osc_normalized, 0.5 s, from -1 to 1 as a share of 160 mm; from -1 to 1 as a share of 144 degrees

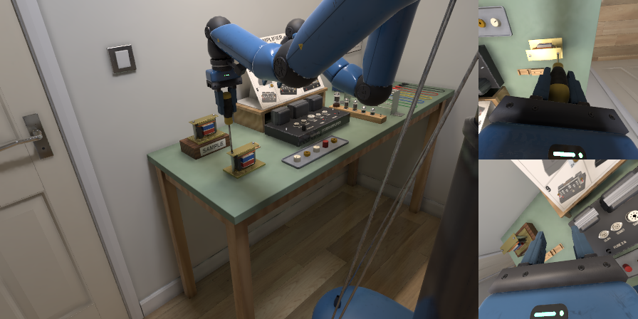R 448 -476 236, 45 -32 -83, -84 -45 -28, 50. L 529 -173 233, 0 0 -100, 75 67 -1, 30. Base. Camera 211 691 538, 28 -84 -47, -96 -28 -7

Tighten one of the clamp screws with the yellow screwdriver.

[0.000, 0.000, 0.000, 0.000, 0.000, 0.000, -0.07, 0.002, -0.007, 0.000, 0.003, -0.001, -0.249, 1.00, 0.000, 0.000, 0.000]
